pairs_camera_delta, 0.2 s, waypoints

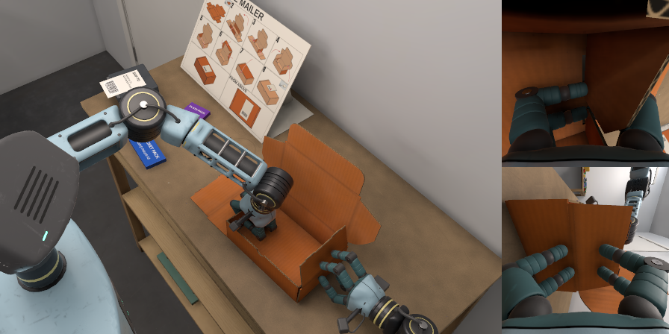R 156 203 1033, -68 -53 51, -4 -67 -75, 38, tips 19 -30 116, 19 25 117, -19 25 119, -19 -24 118. L -4 133 1219, -23 40 89, -65 -74 17, 0, tips 19 8 108, 19 -4 104, -19 -3 104, -19 8 107. Base. Camera 1018, 0 -64 -77

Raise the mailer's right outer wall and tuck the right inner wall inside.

R: position x=-4 y=+0 z=+12 rotation rx=-5.3 ry=+3.6 rz=-2.9 grip=+4 thumb thumb_x=+0 thumb_y=-2 thumb_z=-4 index index_x=+0 index_y=+6 index_z=-3 middle middle_x=+0 middle_y=+6 middle_z=-4 ring ring_x=+0 ring_y=-7 ring_z=-3 | L: position x=-1 y=+6 z=+9 rotation rx=+0.4 ry=-0.5 rz=+0.4 thumb thumb_x=+0 thumb_y=-11 thumb_z=-8 index index_x=+0 index_y=+11 index_z=-7 middle middle_x=+0 middle_y=+11 middle_z=-7 ring ring_x=+0 ring_y=-16 ring_z=-12 | base forward=+0 left=+0 turn_left=+0.0
